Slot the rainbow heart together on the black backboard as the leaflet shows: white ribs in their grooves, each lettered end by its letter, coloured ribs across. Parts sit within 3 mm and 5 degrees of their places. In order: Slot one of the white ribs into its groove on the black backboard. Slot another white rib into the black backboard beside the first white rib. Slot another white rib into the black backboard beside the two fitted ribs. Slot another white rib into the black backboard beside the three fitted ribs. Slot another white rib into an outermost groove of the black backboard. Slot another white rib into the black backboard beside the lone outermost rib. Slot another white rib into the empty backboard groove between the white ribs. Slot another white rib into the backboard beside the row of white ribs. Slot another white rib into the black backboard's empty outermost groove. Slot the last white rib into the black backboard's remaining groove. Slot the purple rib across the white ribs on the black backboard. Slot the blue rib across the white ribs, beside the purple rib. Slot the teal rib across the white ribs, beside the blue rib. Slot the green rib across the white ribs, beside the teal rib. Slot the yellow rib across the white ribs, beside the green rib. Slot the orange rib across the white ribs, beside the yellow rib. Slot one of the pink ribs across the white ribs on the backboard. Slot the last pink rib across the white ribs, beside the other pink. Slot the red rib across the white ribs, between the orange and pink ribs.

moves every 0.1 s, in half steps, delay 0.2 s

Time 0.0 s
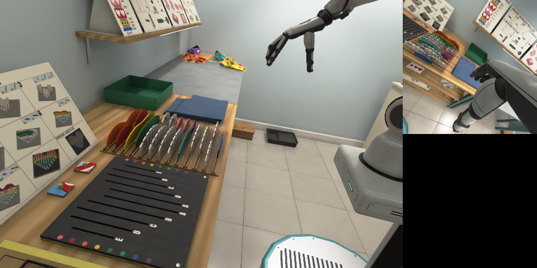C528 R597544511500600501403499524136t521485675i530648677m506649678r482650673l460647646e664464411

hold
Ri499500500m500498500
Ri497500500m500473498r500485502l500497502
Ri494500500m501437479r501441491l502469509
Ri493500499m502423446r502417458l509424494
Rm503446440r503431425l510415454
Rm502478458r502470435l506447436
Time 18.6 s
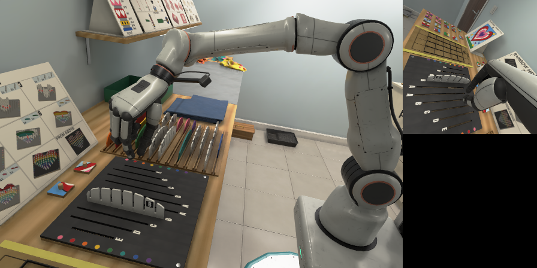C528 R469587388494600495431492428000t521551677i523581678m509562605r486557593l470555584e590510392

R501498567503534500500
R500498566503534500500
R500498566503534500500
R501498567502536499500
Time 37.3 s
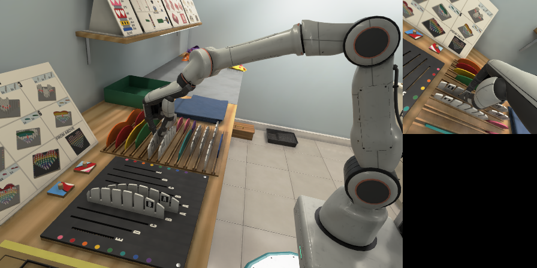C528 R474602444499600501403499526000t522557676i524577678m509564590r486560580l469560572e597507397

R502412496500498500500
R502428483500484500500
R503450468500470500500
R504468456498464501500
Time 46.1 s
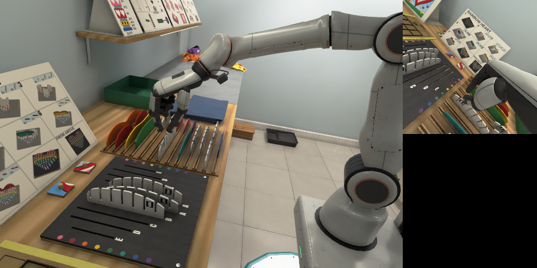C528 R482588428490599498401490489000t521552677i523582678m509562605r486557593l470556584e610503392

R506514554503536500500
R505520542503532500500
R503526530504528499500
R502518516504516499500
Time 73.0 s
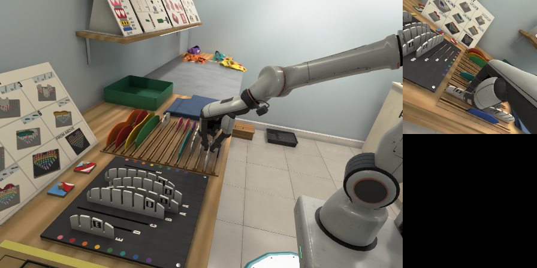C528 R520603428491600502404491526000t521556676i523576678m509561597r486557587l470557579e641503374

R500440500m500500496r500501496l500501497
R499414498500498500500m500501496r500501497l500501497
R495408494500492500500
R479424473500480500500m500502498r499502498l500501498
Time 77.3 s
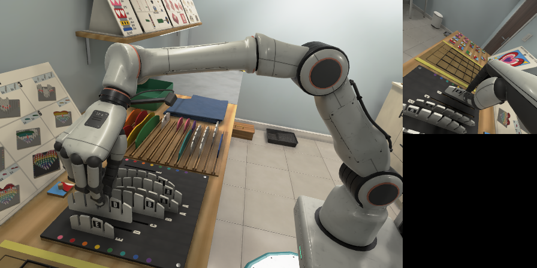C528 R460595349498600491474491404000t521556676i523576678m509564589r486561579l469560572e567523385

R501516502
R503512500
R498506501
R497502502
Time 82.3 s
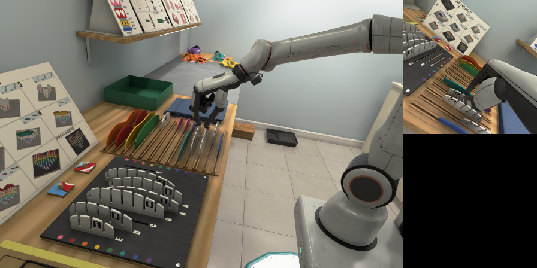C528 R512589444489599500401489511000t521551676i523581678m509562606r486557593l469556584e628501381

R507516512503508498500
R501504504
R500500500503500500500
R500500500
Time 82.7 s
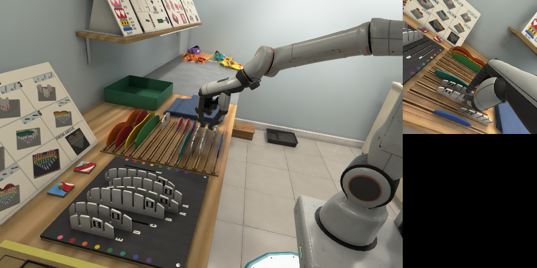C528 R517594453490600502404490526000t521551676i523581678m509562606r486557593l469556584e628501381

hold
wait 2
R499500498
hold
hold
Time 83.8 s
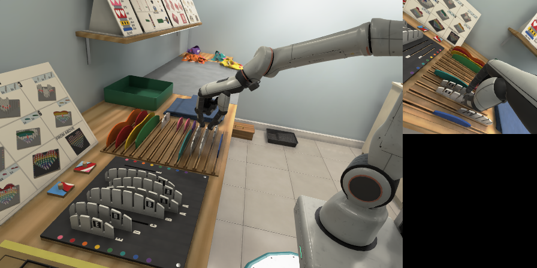C528 R517594453490599503404490525000t521551676i523581678m509562606r486557593l469556584e628501381

R502528499
R503526500t500502500i500497500
R503516500t500505500i500495500
R500506500i501494500
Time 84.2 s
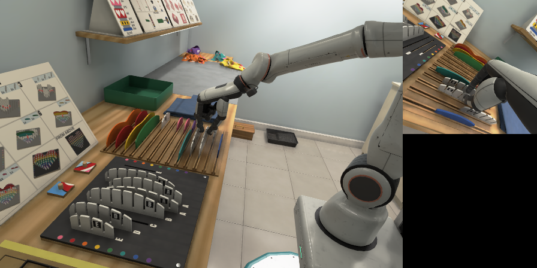C528 R516599453491600502404491525000t521551676i523581678m509562606r486557593l469556584e626501383

Rt500504500i501494500
Rt500502499i500496499
Rt501507497i501491496m500500497r500501498l501500498
Rt502513495i503487494m500499495r500500496l501501496
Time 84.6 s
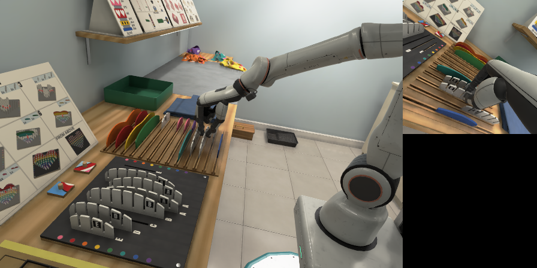C528 R516602453491600502404491525000t521555677i523577679m509562606r486557593l469556584e625501384

Rt502517494i502487494r500500496
Rm500500495r500500496l501501496
Rt501513496i502485495m500500495r500500496l501501497
Rt502513496r500500496l500501497
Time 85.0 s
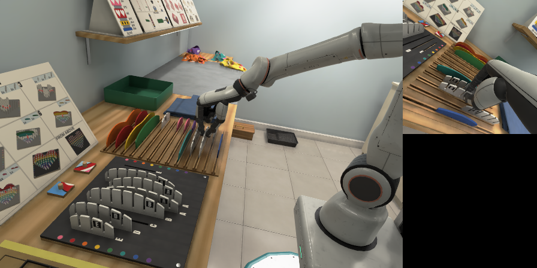C528 R516602453491600502404491525000t521556676i524576678m509561602r486557591l470557581e625501384

R502494499m500500496r500501496l500500497
R502472499m500500496r499501496l500501497
R501446502
R501420502m500501496r499501497l500501497
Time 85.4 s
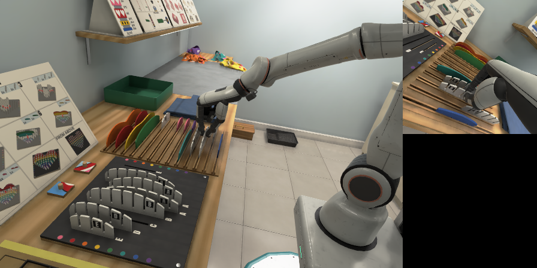C528 R517602453491600502404491525000t521556676i523576678m509561596r486557585l470558577e626501383

R498408497500496500500
R485420474499484498500m500501497r500502498l500501498
R470442448499470498500m500502498
R460468432499464498500
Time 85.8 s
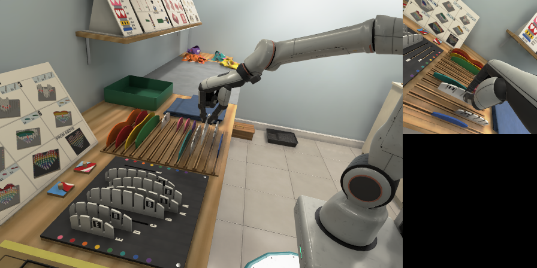C528 R516586452490599502404490524000t521556676i523576678m509562591r486558581l469559573e629501380

R456482423499464498500r499502499
R453492420500464500500
R453496420498464501500
R453500420497464500500
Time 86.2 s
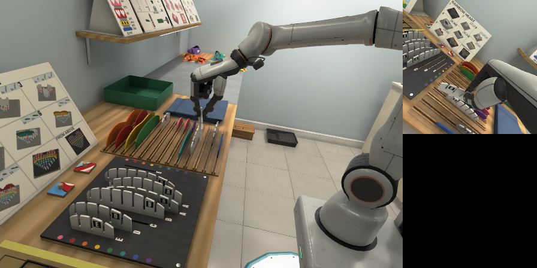C528 R509578439492600501400492501000t521556676i523576678m509564589r486560580l469560573e628501381

R455500419496462501500
R455500419497462502500
R456500420498464501500
R455500419497464500500
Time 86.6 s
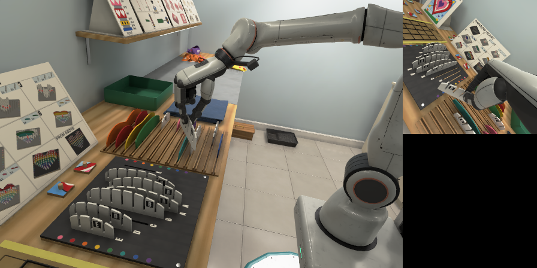C528 R499577421493600499404493474000t521556676i523576678m509564589r485561580l469560572e623501385

R453500420497464500500
R455500421497464502500
R456500420497464502500
R455500419498464501500
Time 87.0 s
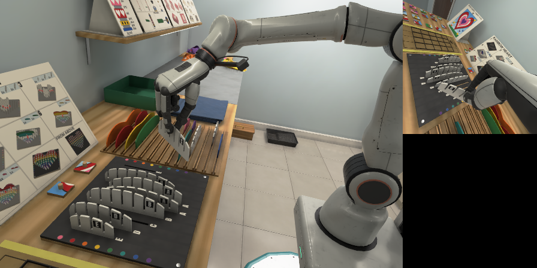C528 R489577403494600498415494448000t521556676i523576678m509564589r485561580l469560572e613502388

R453500420498464501500
R455500421496464501500
R455500419496464501500
R455504419498464501500
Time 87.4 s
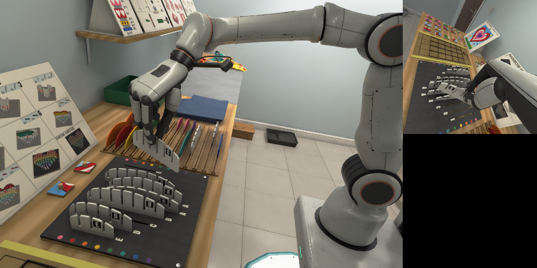C528 R479577386495600496432494427000t521556676i523576678m509564589r485561580l469560572e600505390

R456506420498464501500
R455512421498464501500
R460522428498468501500
R471546446497474500500
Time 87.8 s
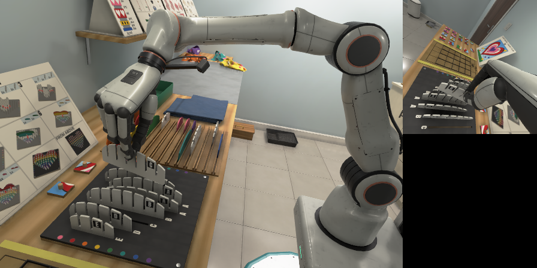C528 R469578368497600495454494411000t521556676i523576678m509564589r485561580l469560572e584512389

R485564471497482500500
R495560491497492502500
R502544499
R504522502
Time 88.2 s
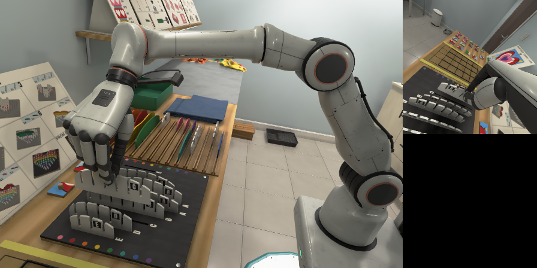C528 R462588356498600495473495404000t521556676i523576678m509564589r485561580l469560572e570521387

hold
hold
hold
hold
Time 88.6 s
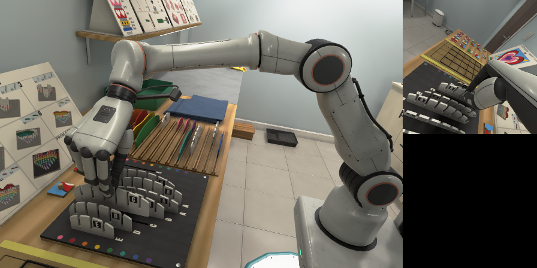C528 R462594356497600494474493404000t521556676i523576678m509564589r485561580l469560572e569522387

hold
R504496502
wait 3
R501508502499500498500
R501518502500500497500
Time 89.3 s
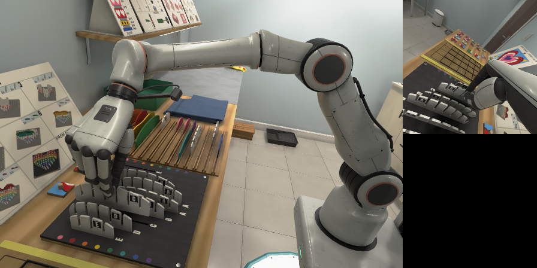C528 R462594356497600494474493404000t521556676i523576678m509564589r485561580l469560572e570521387

R501522502500500497500
R500520500
R501518502500502500500
R501514502
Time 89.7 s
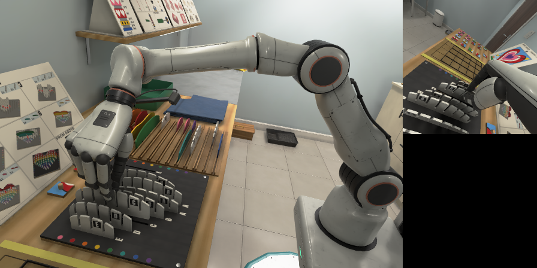C528 R462597356499600494474494404000t521556676i523576678m509564589r485561580l469560572e568523387

R500506503500500500500
R497500502
Rt503513496
R503500500500500503500
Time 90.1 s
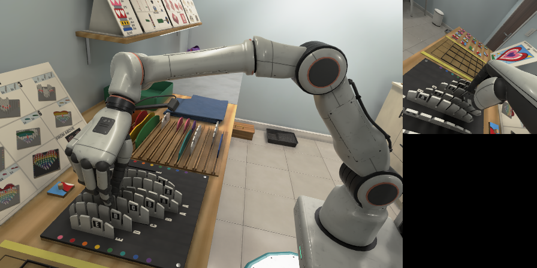C528 R462601356499600494473494404000t521556676i523576678m509564589r485561580l469560572e567523387

R507502500501500504500
R508500501501500504500
hold
hold
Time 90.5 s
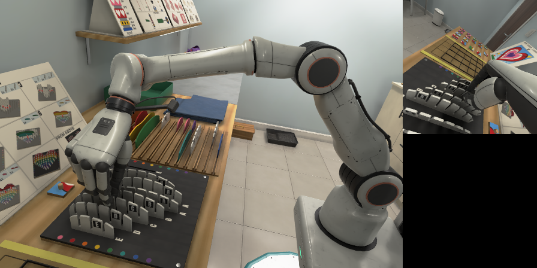C528 R461601356498600494473494404000t521556676i523576678m509564589r485561580l469560572e568523387

hold
Rt502510497i502489496
Rt501503499i501496499
Rt500499500i500501500
Rt500499500i500501500
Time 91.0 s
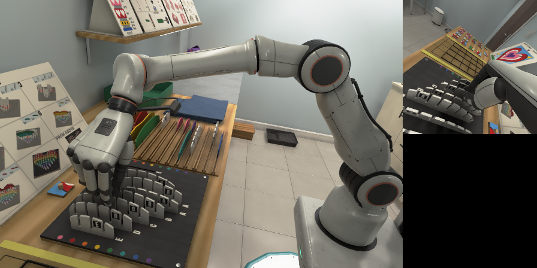C528 R462601356497600494473493404000t521556676i523576678m509564589r485561580l469560572e569522387

Rt500498500i499502500
Rt500498500i499502500
Rt500497500i499503500
Rm500500501r500500501l500500501
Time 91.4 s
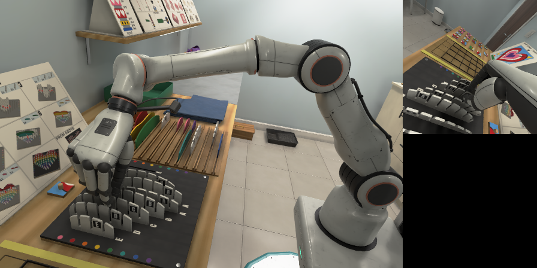C528 R462601356497600494473493404000t521554676i523578679m509564589r485561580l469560572e569522387

Rt501500500i500503500m500501505r500500504l500500504
Rm500498509r500499506l501497507
Rt500500501m500497511r501495507l502495506
R503496500t500499500m500498508r500497507l501497505
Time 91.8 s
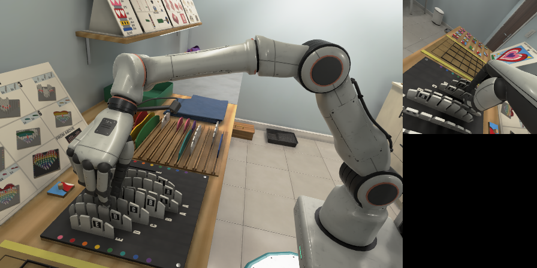C528 R462601356497600494473493404000t521552676i523581679m509565592r485561583l468560575e569522387

Rm500500503r500499506l501498504
R503494500m500500503r500501505
R501492502r500500503l501500503
R501486502m499500503
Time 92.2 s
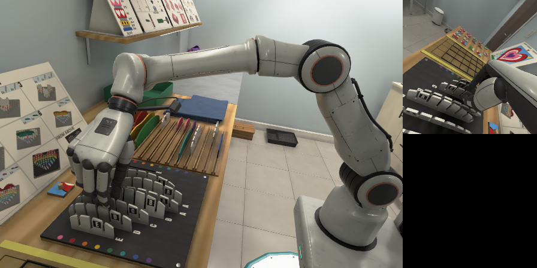C528 R462601356497600494473493404000t522551676i523582679m509562602r486557590l469555582e569522387

R501484502
R503488500
Rm500500501
hold
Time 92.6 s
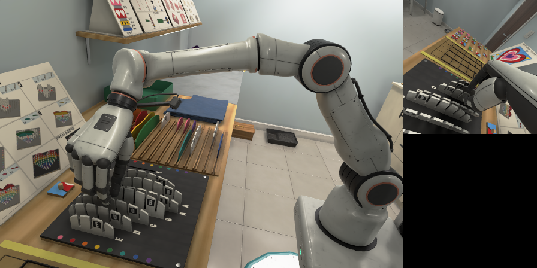C528 R461598356497600494473493404000t522551676i523582679m508562605r486557593l470555584e569522387

hold
R504474505500504500500
R507450512500508500500
R519446538500520503500
R533462563500530500500
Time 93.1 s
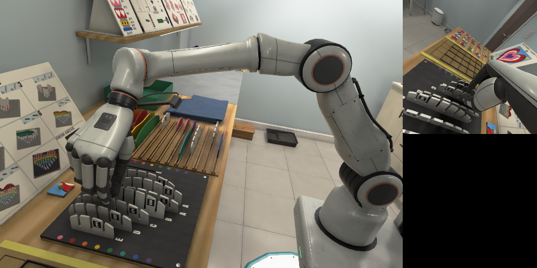C528 R462597356497600494472493404000t522551676i523582679m509562606r486557593l470555584e570521387

R540476578500534500500
R540488578500534500500
R541494580500534500500
R541496580500534500500
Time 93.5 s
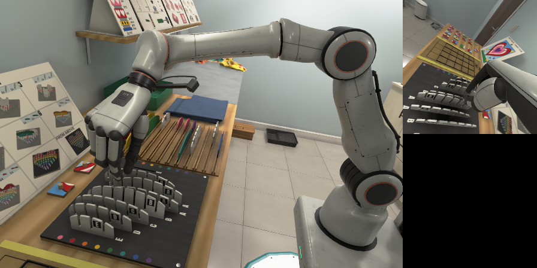C528 R467588368496600494454493411000t522551676i523582679m509562606r486557593l470555584e582513389

R541496580500534500500
R541498580502534499500
R541498580502534499500
R541498577502534499500
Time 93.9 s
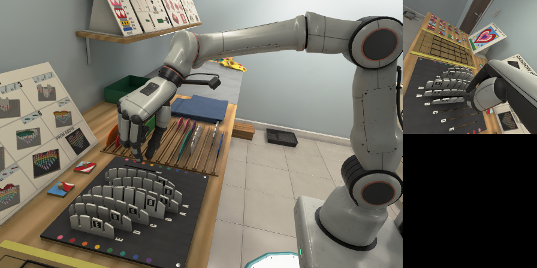C528 R476588385494600494432492427000t522551676i523582679m509562606r486557593l470555584e596507391

R541498577502534499500
R541498580502534499500
R540498578503534500500
R540498578503534500500
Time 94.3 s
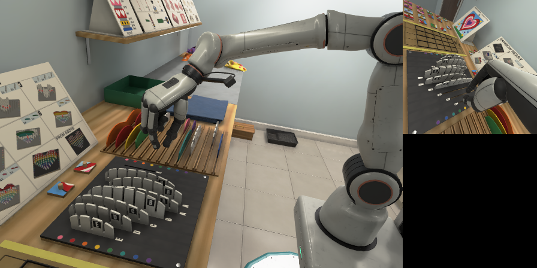C528 R483588400493600495417492445000t522551676i523582679m509562606r486557593l470555584e608504391

R540498578502534499500
R538500579502534499500
R538500579503534500500
R540498578503534500500
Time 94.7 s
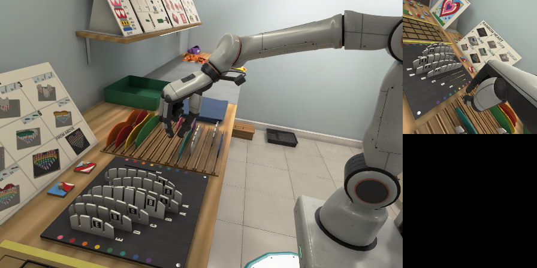C528 R493587420491600497405491472000t522551676i523582679m509562606r486557593l470555584e616502389

R540500578502534499500
R539504576502534499500
R536512576503534498500
R535518572503534498500
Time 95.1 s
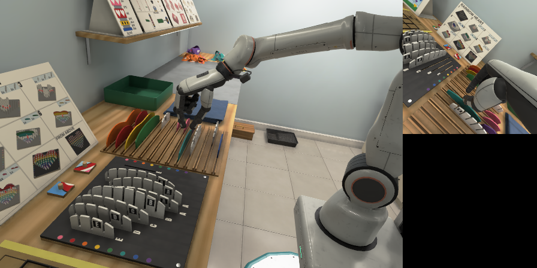C528 R501588438490600499400490498000t522551676i523582679m509562606r486557593l470555584e621502386

R526524553502526499500
R516524531503518500500
R507518512504510499500
hold
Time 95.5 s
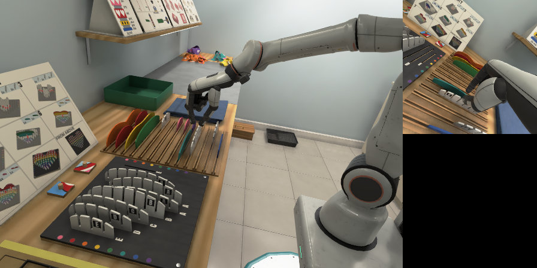C528 R508591452491600500402491520000t522551676i523582679m509562606r486557593l470555584e623501386

hold
hold
hold
hold
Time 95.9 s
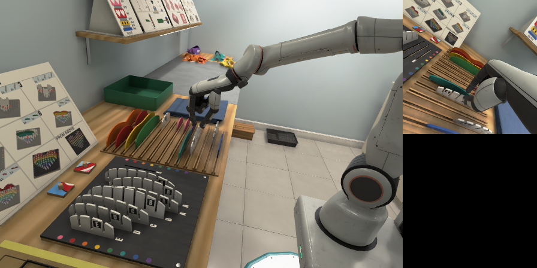C528 R509594454491600502404490526000t522551676i523582679m509562606r486557593l470555584e623501386

R499498498
hold
hold
R502500499
hold
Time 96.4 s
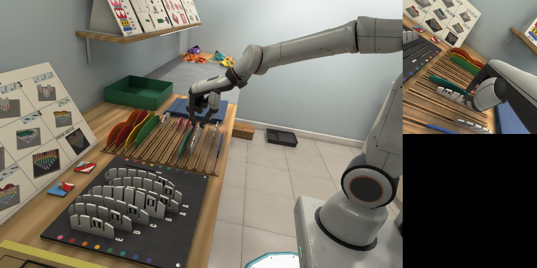C528 R509594454491600503404491526000t522551676i523582679m509562606r486557593l470555584e623501386

hold
R502504499
R503510500
R503518500498500501500
R500524500
R500528500
